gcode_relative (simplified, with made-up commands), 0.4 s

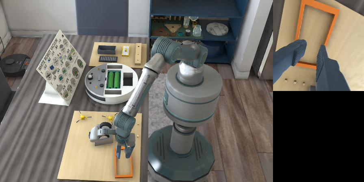R 412 541 824, 10 -1 -99, 99 8 10, 27. Base. Camera 337 1475 2103, 0 -74 -67, -100 -2 2

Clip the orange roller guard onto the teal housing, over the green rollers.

G91 G1 X-0.4 Y3.3 Z-13.4
